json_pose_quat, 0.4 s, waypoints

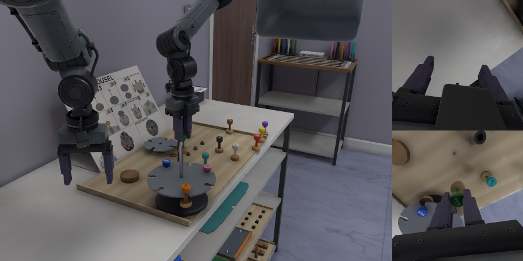R 345 -161 969, 0 0 -100, -50 -87 0, 22. L 427 208 1001, 0 0 -100, -92 -40 -1, 82. Base. Camera -46 821 1420, 31 -87 -38, -94 -34 0
{"right": {"position": [0.345, -0.161, 0.969], "rotation": [0.001, -0.966, 0.259, 0.000], "gripper": 0.022}, "left": {"position": [0.427, 0.208, 1.001], "rotation": [0.002, -0.837, 0.546, -0.001], "gripper": 0.082}, "base": [0.000, 0.000, 0.000]}

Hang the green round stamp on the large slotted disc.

{"right": {"position": [0.414, -0.015, 0.969], "rotation": [0.002, -0.966, 0.260, -0.001], "gripper": 0.001}, "left": {"rotation": [0.002, -0.837, 0.547, -0.001]}}
